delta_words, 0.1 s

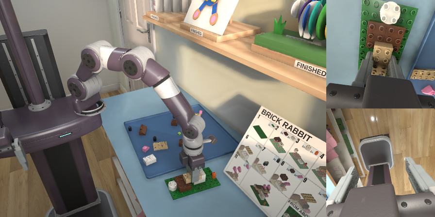R -465 483 487, 0 100 0, -90 0 -43, 94. L 78 697 648, 1 100 0, -32 0 95, 30. Base. Camera 742, -2 52 85, 100 5 0

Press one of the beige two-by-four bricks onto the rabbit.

R right 2 near 1 L right 1 down 1 tipaway 0 close 30 B500500500
